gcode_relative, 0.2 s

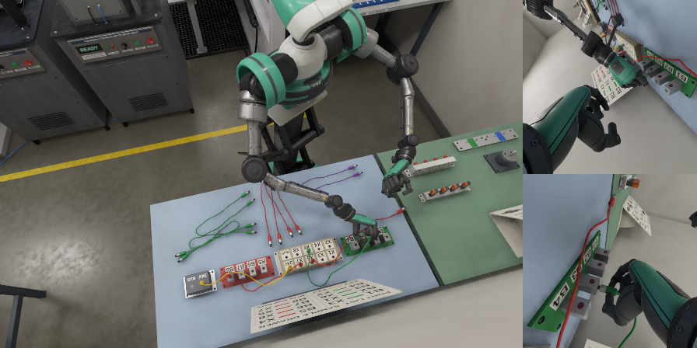R 640 -168 919, 81 -36 -47, 42 90 4, 2, tips 16 34 106, 18 57 108, 6 45 62, -10 43 55, -22 42 50. L 596 -10 1056, 89 -42 -17, 43 91 1, 15, tips 17 -26 106, 18 -67 107, 6 -43 74, -10 -40 66, -21 -39 60. Base. Camera 614 -645 2021, -39 27 -88, 62 78 -3

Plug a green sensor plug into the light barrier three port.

T1 G91 G1 X0.0 Y0.0 Z0.0 A0.0 B0.0 C0.0 S0.0
T2 G91 G1 X0.0 Y0.0 Z0.0 A0.0 B0.0 C0.0 S14.9
